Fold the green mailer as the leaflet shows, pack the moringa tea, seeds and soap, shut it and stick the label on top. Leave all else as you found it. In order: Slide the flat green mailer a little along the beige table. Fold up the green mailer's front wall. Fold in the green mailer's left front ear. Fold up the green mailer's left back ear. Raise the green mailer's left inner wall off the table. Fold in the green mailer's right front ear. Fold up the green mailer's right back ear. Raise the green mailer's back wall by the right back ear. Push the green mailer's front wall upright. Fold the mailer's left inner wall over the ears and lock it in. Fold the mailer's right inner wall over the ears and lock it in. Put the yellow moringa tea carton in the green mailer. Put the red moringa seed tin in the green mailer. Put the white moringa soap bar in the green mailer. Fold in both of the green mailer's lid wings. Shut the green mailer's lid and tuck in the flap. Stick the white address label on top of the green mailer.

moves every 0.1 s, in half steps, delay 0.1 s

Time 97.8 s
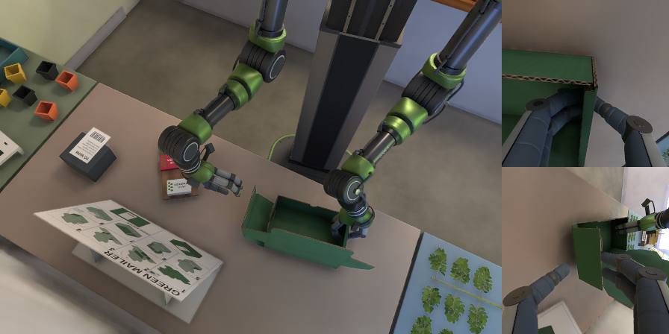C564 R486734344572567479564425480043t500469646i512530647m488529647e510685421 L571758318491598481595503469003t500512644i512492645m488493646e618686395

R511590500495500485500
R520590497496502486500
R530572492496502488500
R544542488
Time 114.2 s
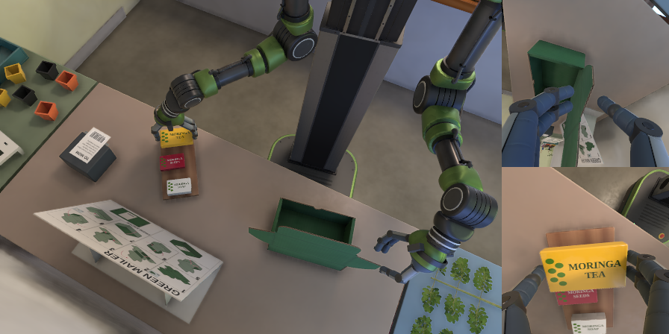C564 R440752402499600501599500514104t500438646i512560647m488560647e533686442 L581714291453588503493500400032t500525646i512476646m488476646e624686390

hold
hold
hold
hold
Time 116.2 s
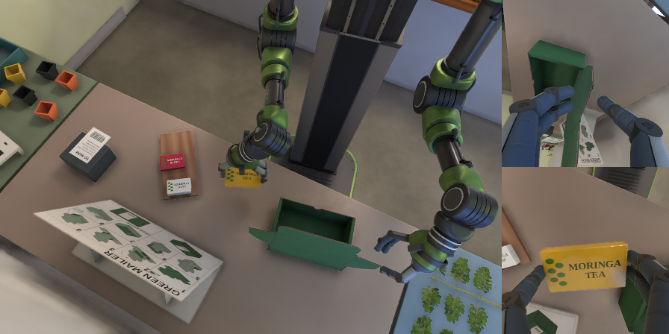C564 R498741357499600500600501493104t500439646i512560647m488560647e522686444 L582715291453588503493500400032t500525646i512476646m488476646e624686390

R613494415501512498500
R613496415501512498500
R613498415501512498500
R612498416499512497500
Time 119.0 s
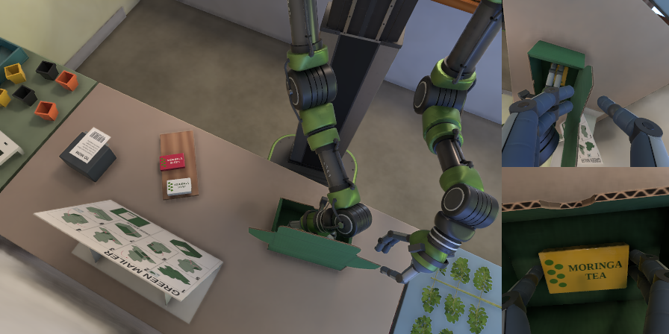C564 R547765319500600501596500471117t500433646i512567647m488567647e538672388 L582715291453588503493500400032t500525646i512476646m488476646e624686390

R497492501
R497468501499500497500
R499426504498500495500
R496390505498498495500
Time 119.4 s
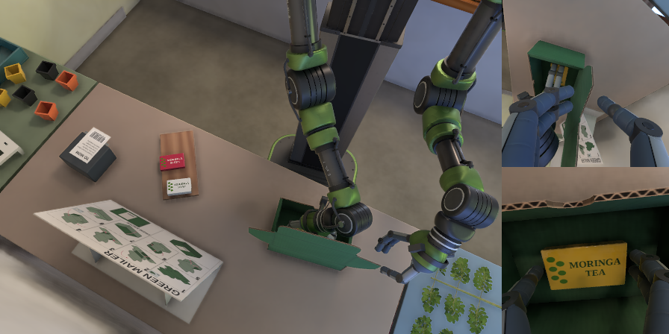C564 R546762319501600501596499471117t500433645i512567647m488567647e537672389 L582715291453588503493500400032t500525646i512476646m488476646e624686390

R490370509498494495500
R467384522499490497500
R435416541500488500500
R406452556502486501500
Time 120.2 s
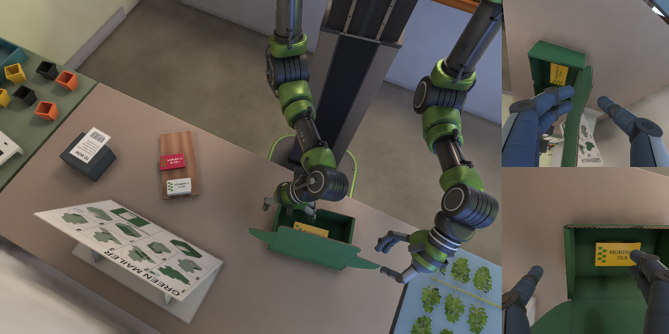C564 R526739331503600500598497483117t500433645i512567647m488567647e526683411 L582715291453588503493500400032t500525646i512476646m488476646e624686390

R379498572499488502500
R379502572501486503500
R382506571501486504500
R382510571501486504500
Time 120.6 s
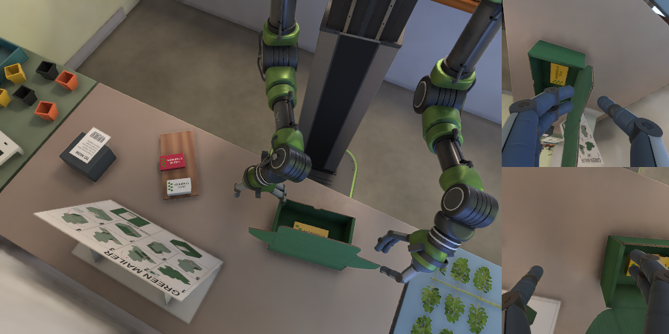C564 R505739343503600500599497490117t500433645i512567647m488567647e521686426 L582714291453588503493500400032t500525646i512476646m488476646e624686390

R382514571499488502500
R382518571499488502500
R382520571499488502500
R382520571499488504500
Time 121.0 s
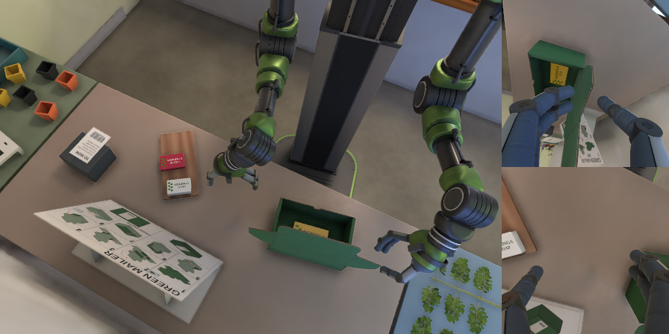C564 R485742354502600501600498497117t500433645i512567647m488567647e521687437 L582714291453588503493500400032t500525646i512476646m488476646e624686390

R382520571499488504500
R383518569499486504500
R383520569501486503500
R383520569501486503500
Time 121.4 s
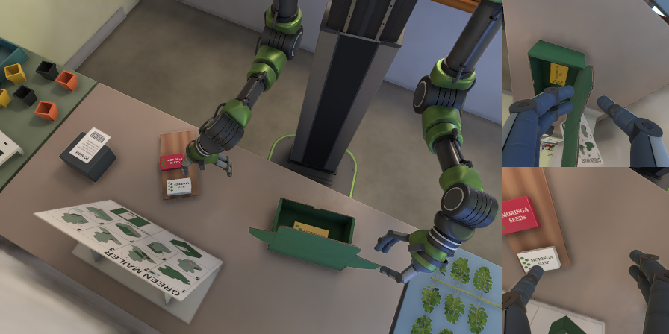C564 R466745366502600500600498505117t500433645i512567647m488567647e524687442 L582714291453588503493500400032t500525646i512476646m488476646e624686390

R381520568501488504500
R381520568499488504500
R380520570499488504500
R401516559499490502500
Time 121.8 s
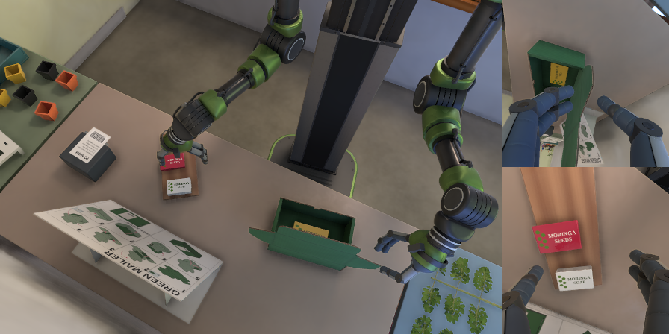C564 R446748377501600501599499513117t500433645i512567647m488567647e525687440 L582714291453588503493500400032t500525646i512476646m488476646e624686390

R438510538
hold
R494500506
hold
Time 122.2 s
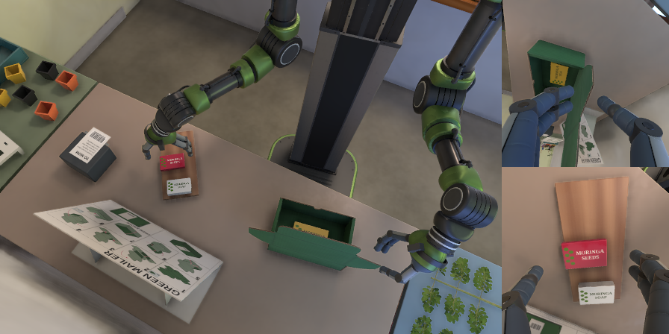C564 R436750383500600500599499516117t500433645i512567647m488567647e522687437 L581714291453588503493500400032t500525646i512476646m488476646e624686390

hold
R503526499t500504500i500496500m500496500
R501554498t500505500i500495500m500495500
R501566498t500505500i500495500m500495500
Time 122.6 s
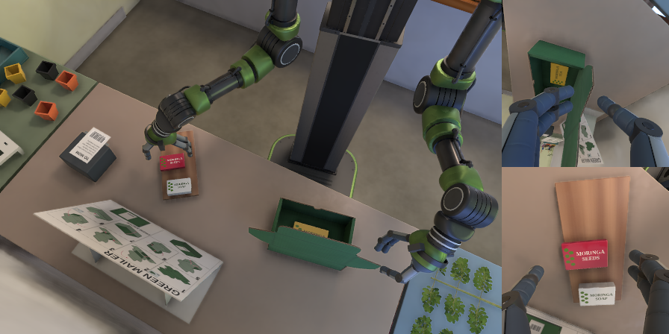C564 R436752383500600501599500516113t500435646i512565647m488565647e522687437 L582714291453588503493500400032t500525646i512476646m488476646e624686390

R500558500t500505500i500495500m500495500
R502540501t500505500i500495500m500495500
R503526503t500505500i500495500m500495500
Rt500505500i500495500m500495500
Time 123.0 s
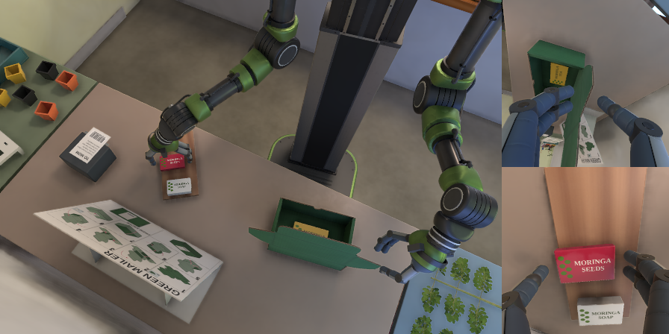C564 R435762382500600501599500516100t500441646i512558647m488558647e520687436 L581715291453588503493500400032t500525646i512476646m488476646e624686390

Rt500505500i500495500m500495500
Rt500505500i500495500m500495500
Rt500505500i500495500m500495500
Rt500505500i500495500m500495500
Rt500505500i500495500m500495500
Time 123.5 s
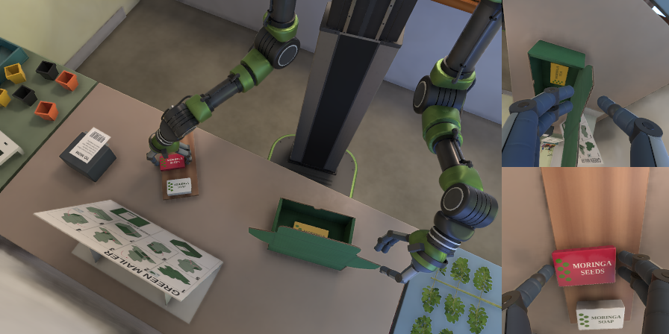C564 R436763383500600500599500516084t500449646i512550646m488550647e520687436 L581714291453588503493500400032t500525646i512476646m488476646e624686390

Rt500505500i500495500m500495500
Rt500505500i500495500m500495500
Rt500502500i500499500m500499500
Rt500505500i500496500m500496500
Rt500506500
Rt500507500i500495500m500495500
hold
Ri500494500
R500488500
R502470501
R514434496
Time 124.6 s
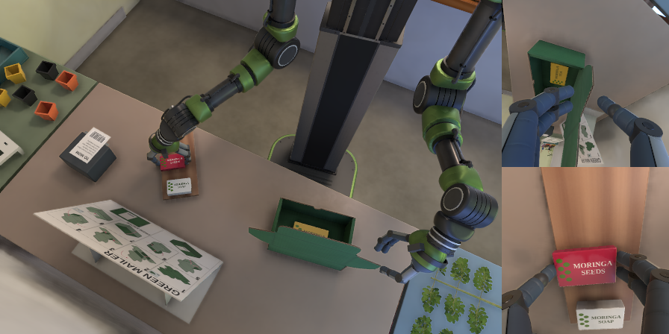C564 R436762383500600500599500516078t500453645i512548646m488548646e520687436 L581714291453588503493500400032t500525646i512476646m488476646e624686390

R527408495
R525420494
R518452498
hold
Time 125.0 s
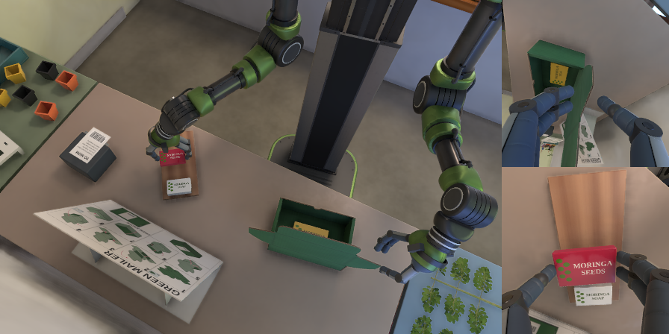C564 R438751382500600500599500516078t500453645i512548646m488548646e523687438 L581714291453588503493500400032t500525646i512476646m488476646e624686390

hold
hold
hold
hold
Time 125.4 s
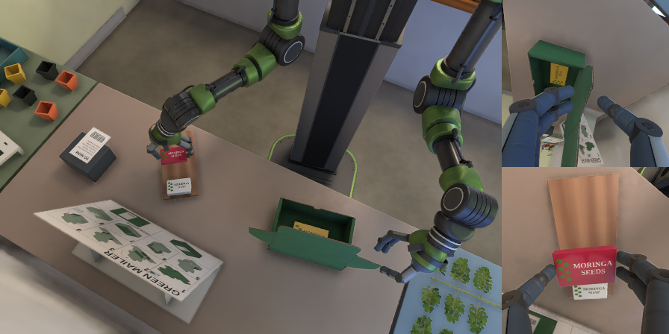C564 R439749381500600500599500516078t500453645i512548646m488548646e524687439 L581715291453588503493500400032t500525646i512476646m488476646e624686390

R539492480500504500500
R577488457500508500500
R608484440500512500500
R618482435500514500500
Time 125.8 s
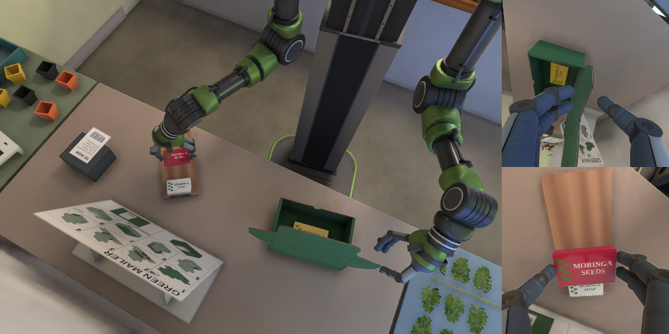C564 R444748378500600500599500514078t500453645i512548646m488548646e525687440 L581714291453588503493500400032t500525646i512476646m488476646e624686390

R621482434500514500500
R619482434500512500500
R619482434500512500500
R619482432498512499500
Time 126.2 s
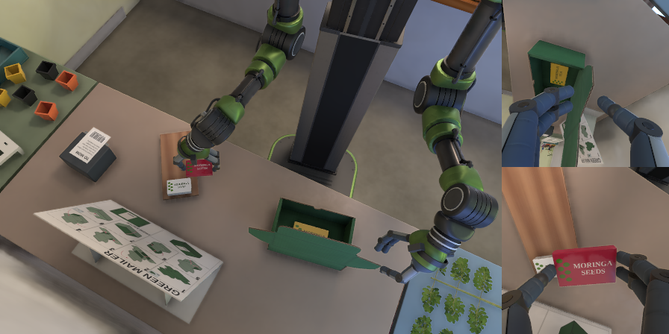C564 R464745367499600501600501507078t500453645i512548646m488548646e525686443 L582715291453588503493500400032t500525646i512476646m488476646e624686390

R621482432499514497500
R621482432499514497500
R621482432501514498500
R621484432501512498500
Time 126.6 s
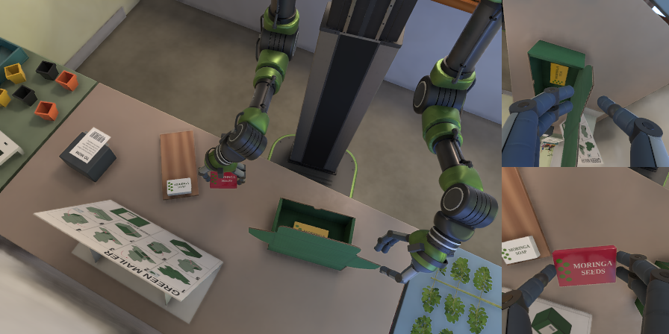C564 R483742356499600501600501499078t500453645i512548646m488548646e522687440 L582714291453588503493500400032t500525646i512476646m488476646e624686390

R621486432501512498500
R621490432499514497500
R621494432499514497500
R621496432501514498500
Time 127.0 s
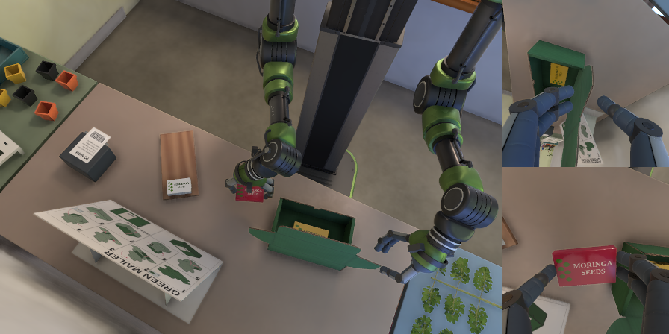C564 R503740344499600501600501492078t500453645i512548646m488548646e521687429 L582715291453588503493500400032t500525646i512476646m488476646e624686390

R621496432501512498500
R621498432501512498500
R621498432501512498500
R619502434499512497500
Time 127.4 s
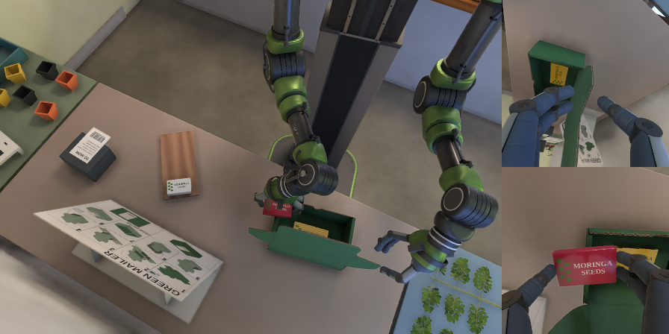C564 R523740333499600501599501484078t500453645i512548646m488548646e525684415 L582715291453588503493500400032t500525646i512476646m488476646e624686390

R610518439499514497500
R594544448498514499500
R564578467500514500500
R533602484500512500500
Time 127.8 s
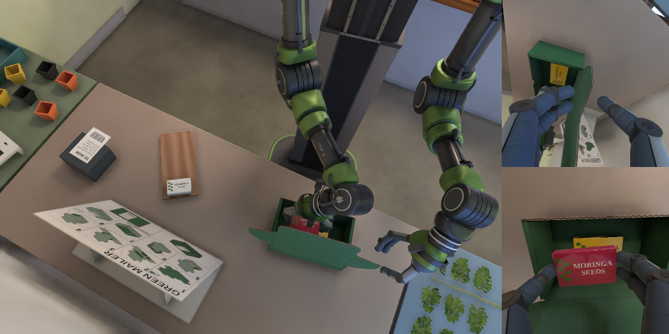C564 R542743322500600501597501476078t500453645i512548646m488548646e533678399 L582715291453588503493500400032t500525646i512476646m488476646e624686390

R510596497
R501570503499504497500
R499538504
R499516504
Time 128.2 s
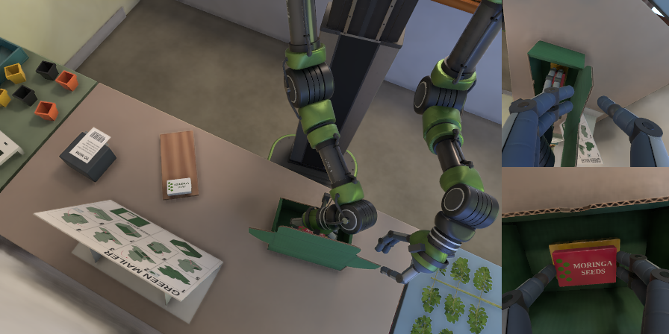C564 R547758319499600501596501471078t500453645i512548646m488548646e537674391 L582715291453588503493500400032t500525646i512476646m488476646e624686390

hold
hold
hold
hold
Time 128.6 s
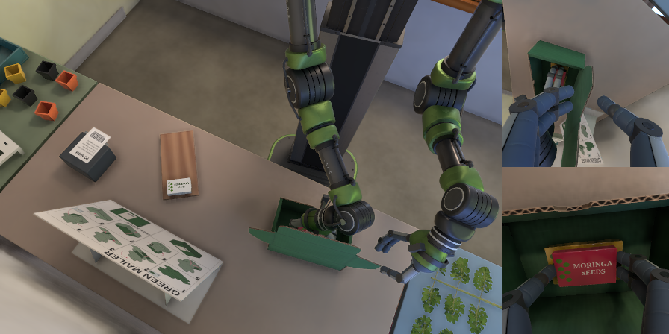C564 R547760319500600500596500471078t500453645i512548646m488548646e537673390 L582715291453588503493500400032t500525646i512476646m488476646e624686390

Rt500503500i500497500m500497500
Rt500499500i500500501m500500501
Rt500498500i500502500m500502500
Rt500497500i500503500m500503500
Rt500496500i500504500m500504500
Rt500492500i500507500m500508500
Rt500489500i500510500m500514500
Rm500511500
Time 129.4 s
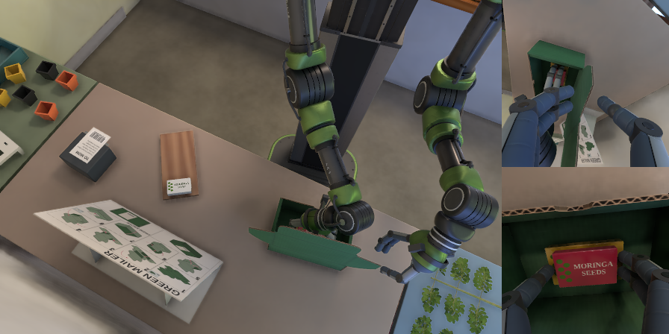C564 R546761319500600501596500471089t500447645i512553647m488553647e537673391 L582715291453588503493500400032t500525646i512476646m488476646e624686390

Rm500504500
Rm500499500
R499496502
R499492502
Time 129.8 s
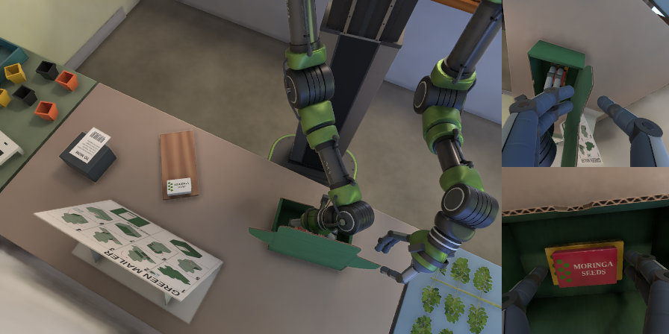C564 R546761319500600501596500471105t500439645i512560647m488561647e537673390 L582715291453588503493500400032t500525646i512476646m488476646e624686390

R499466502499500497500
R497424503498500495500
R487394508498496493500
R467384516499492496500
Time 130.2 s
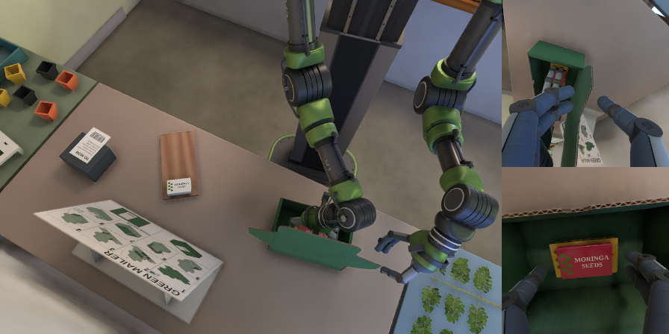C564 R546753319502600500596498471105t500438645i512560647m488561647e536675393 L582715291453588503493500400032t500525646i512476646m488476646e624686390

R438406527501488498500
R406442539500486500500
R383474548499486502500
R371490554501486503500
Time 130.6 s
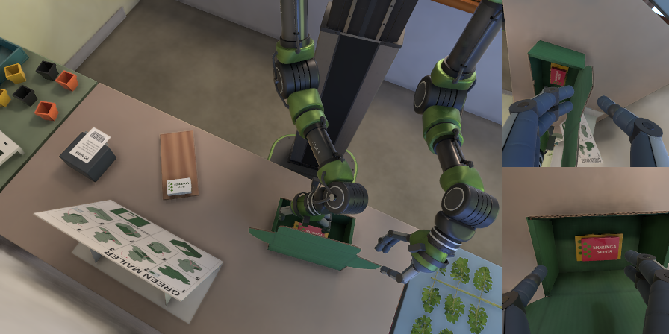C564 R536739323503600500597497478105t500438645i512560647m488561647e530680402 L582715291453588503493500400032t500525646i512476646m488476646e624686390

R368496555501486503500
R368498555501486503500
R369500554499486502500
R369502554499486502500
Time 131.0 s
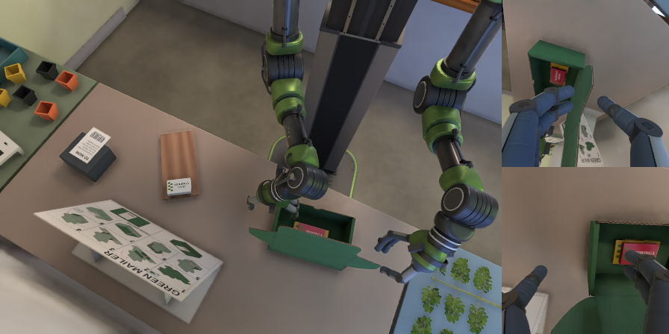C564 R514739332503600500599497486105t500438645i512560647m488561647e523684414 L582715291453588503493500400032t500525646i512476646m488476646e624686390

R369508554499486504500
R371514554499486504500
R371520554501486504500
R371522554501486503500
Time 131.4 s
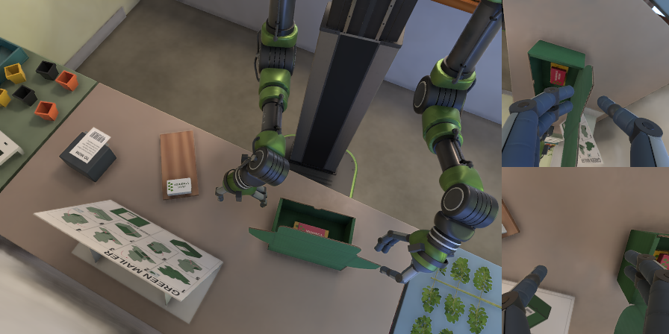C564 R492740340502600500600498494105t500438645i512560647m488561647e520686424 L582714291453588503493500400032t500525646i512476646m488476646e624686390

R371524552501486503500
R373526553499484502500
R374526551499484504500
R373526553499486504500
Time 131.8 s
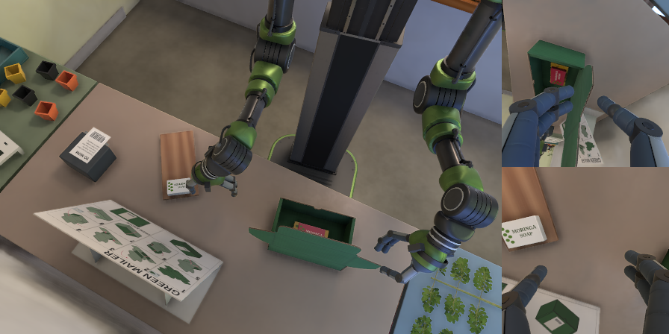C564 R471745349502600501600498502105t500438645i512560647m488561647e519686429 L582715291453588503493500400032t500525646i512476646m488476646e624686390

R373526553499486504500
R371526552499486502500
R394522543499488502500
R433514527
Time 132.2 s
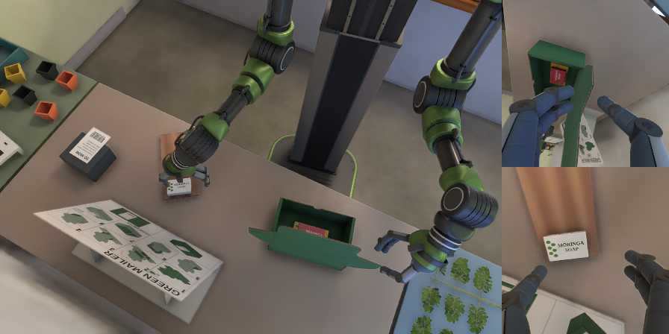C564 R449749358501600501599499511105t500438645i512560647m488561647e517686430 L582714291453588503493500400032t500525646i512476646m488476646e624686390

hold
hold
hold
hold
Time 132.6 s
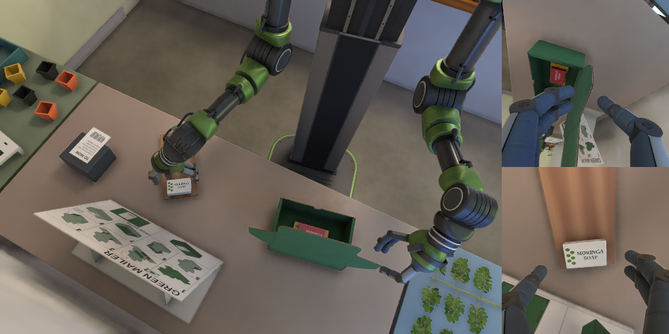C564 R443750360500600501599500513105t500438645i512560647m488561647e515686429 L581714291453588503493500400032t500525646i512476646m488476646e624686390

R502526501t500504500i500496500m500497500
R500552500t500505500i500495500m500496500
R500564500t500505500i500495500m500496500
R502558501t500505500i500495500m500496500
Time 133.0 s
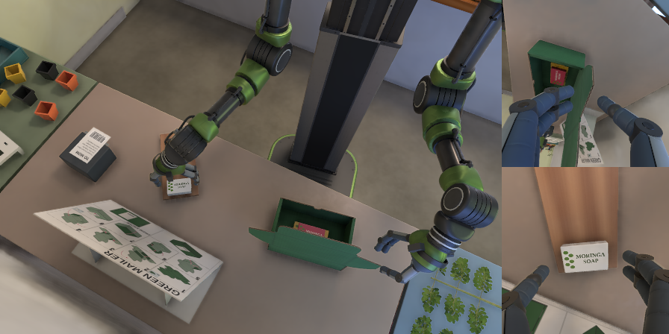C564 R443755360500600501599500513098t500442645i512557647m488558647e515686429 L582714291453588503493500400032t500525646i512476646m488476646e624686390

R502540501t500505500i500495500m500496500
R501526503t500505500i500495500m500496500
Rt500505500i500495500m500495500
Rt500505500i500495500m500495500
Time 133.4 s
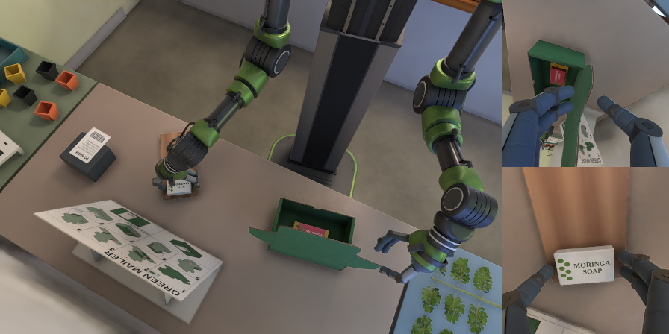C564 R443762360500600501599500513087t500448645i512551647m488554647e514686427 L581714291453588503493500400032t500525646i512476646m488476646e624686390

Rt500505500i500495500m500495500
Rt500505500i500495500m500495500
Rt500505500i500495500m500495500
Rt500505500i500495500m500495500
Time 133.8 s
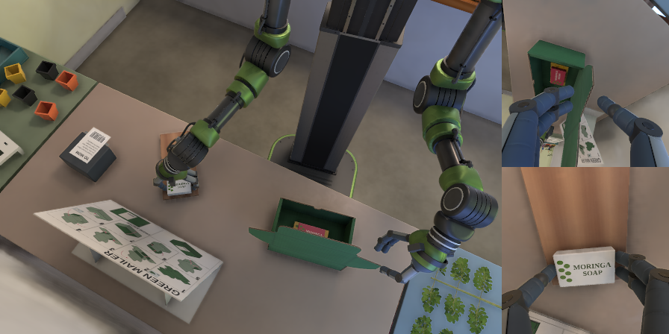C564 R443763360500600501599500513076t500454645i512546646m488548647e514686427 L582714291453588503493500400032t500525646i512476646m488476646e624686390

Rt500499500i500499500m500495500
Rt500501500m500499500
Rt500505500i500497500m500498500
R502496501t500510500i500494500m500496500
R502488501i500493500m500495500
R504470501m500494500
R514434496t500508499i500492500
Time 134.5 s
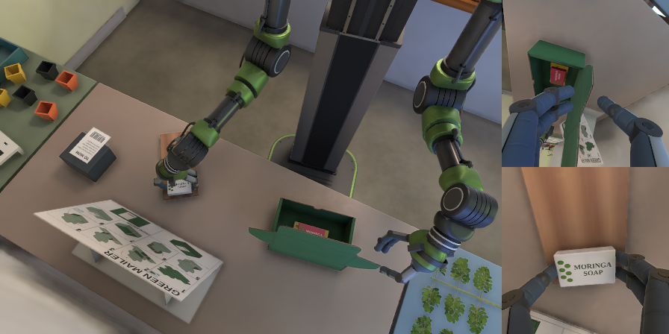C564 R444762360500600501599500513072t500456646i512545647m488545647e514686427 L581715291453588503493500400032t500525646i512476646m488476646e624686390

R525408494
R525420494
R517452500
hold
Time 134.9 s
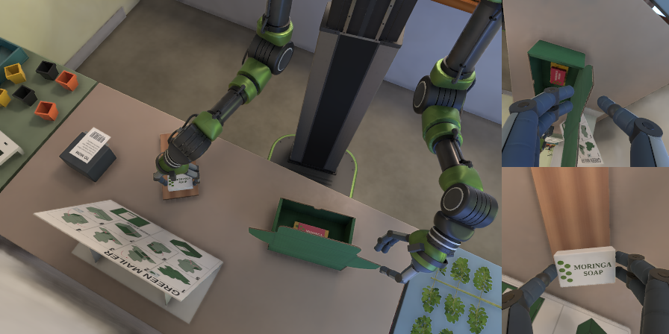C564 R447750359500600500599500513072t500456645i512545647m488545647e516686430 L582714291453588503493500400032t500525646i512476646m488476646e624686390

hold
hold
hold
hold
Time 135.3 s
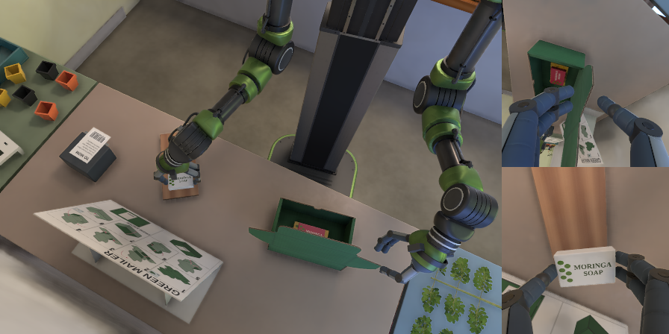C564 R447749359500600501599500513072t500456645i512545647m488545647e516686430 L581715291453588503493500400032t500525646i512476646m488476646e624686390

R543490486500506500500
R585484468500510500500
R620478455500514500500
R630478450500514500500
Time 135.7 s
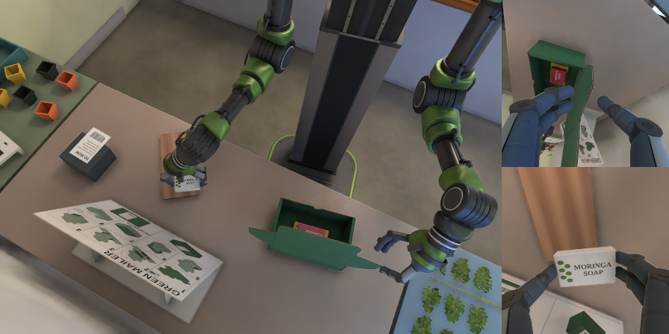C564 R455747355500600501600500509072t500456645i512545647m488545647e517687431 L581714291453588503493500400032t500525646i512476646m488476646e624686390

R632476451500514500500
R632476451500514500500
R632476451500514500500
R632478451501514498500
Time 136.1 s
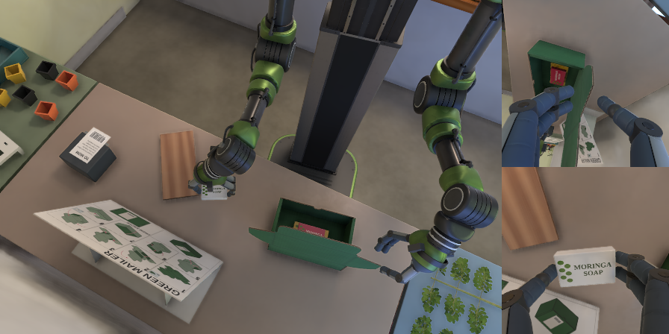C564 R477744347499600501600501501072t500456645i512545647m488545647e519687430 L582715291453588503493500400032t500525646i512476646m488476646e624686390

R632480451501514498500
R632482449501514498500
R634486450501516498500
R634490450499516497500
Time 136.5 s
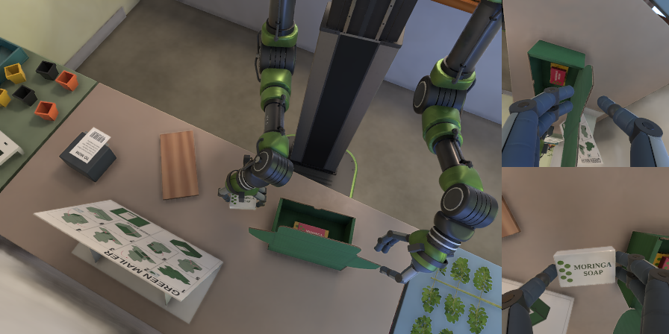C564 R498741338499600501600501493072t500456645i512545647m488545647e520686424 L582715291453588503493500400032t500525646i512476646m488476646e624686390

R634496450499514497500
R632498449501514498500
R632498449500514500500
R632498449500514500500
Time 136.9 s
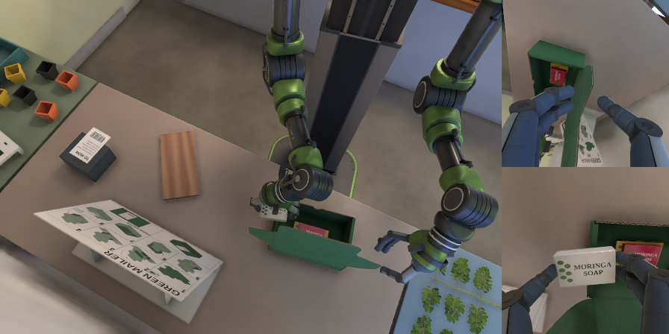C564 R521740329500600501599501484072t500456645i512545647m488545647e524684414 L582715291453588503493500400032t500525646i512476646m488476646e624686390

R629506452501514498500
R622520456501514498500
R590558468499514497500
R555590483499514497500
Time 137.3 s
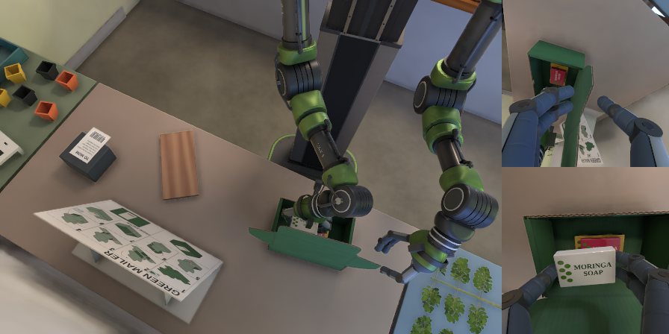C564 R542742321499600501597501476072t500456645i512545647m488545647e532679400 L582715291453588503493500400032t500525646i512476646m488476646e624686390

R523590495
R506568500
R499536502498502499500
R499516504
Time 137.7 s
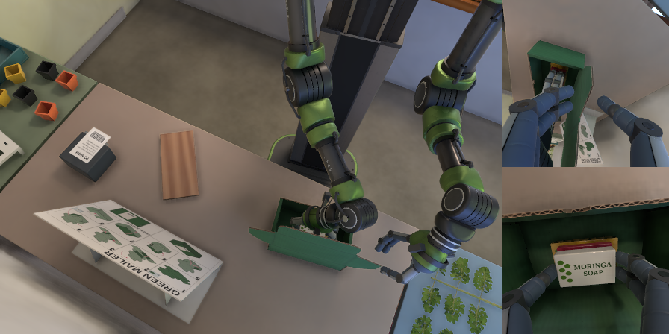C564 R547756319500600501596500471072t500456645i512545647m488545647e536675392 L582715291453588503493500400032t500525646i512476646m488476646e624686390

hold
R499500502500500500500
hold
hold
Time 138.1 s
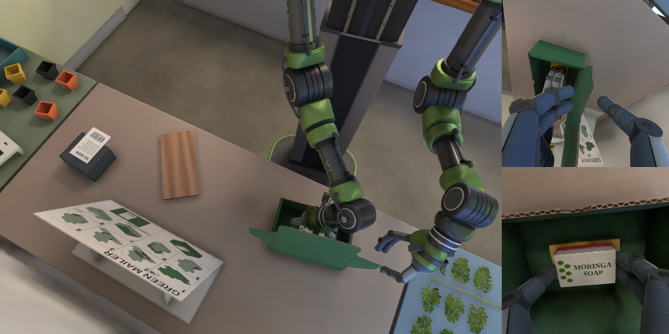C564 R547757319500600500596500471072t500456645i512545647m488545647e536674392 L582715291453588503493500400032t500525646i512476646m488476646e624686390

hold
Rt500504500i500496500m500497500
Rt500499500i500499500m500499500
Rt500498500i500502500m500502500
Rt500498500i500503500m500503500
Rt500497500i500504500m500504500
Rt500496500i500504500m500504500
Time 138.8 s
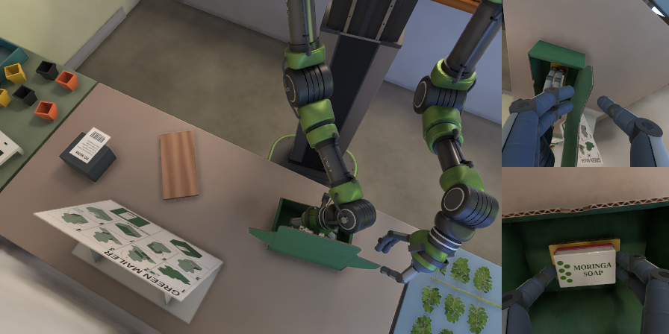C564 R547757319500600501596500471077t500453645i512547647m488548647e536674392 L582715291453588503493500400032t500525646i512476646m488476646e624686390

Rt500496500i500502500m500502500
hold
hold
R499494502
R499482502
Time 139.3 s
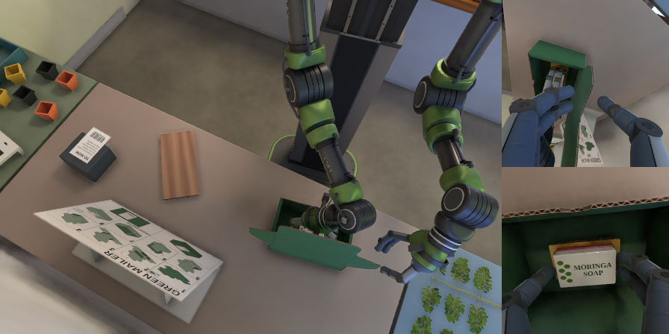C564 R547757319500600501596500471084t500449645i512550647m488550647e536674392 L582715291453588503493500400032t500525646i512476646m488476646e624686390

R499464504
R500444506
R502426513
R502416518496496499500
